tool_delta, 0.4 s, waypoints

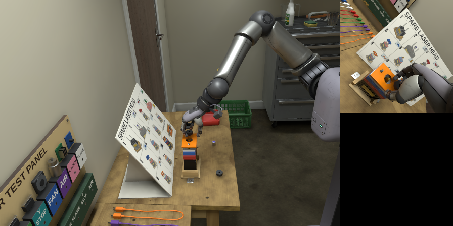R 27 577 844, 0 100 0, -99 0 12, 19, tips 13 17 104, 13 61 105, 5 37 62, -9 34 55. Base. Camera 734, -5 49 87, 100 10 0

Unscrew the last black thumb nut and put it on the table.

R483512499500500500501t500499500i500501500m500500501r500500500 B500500500
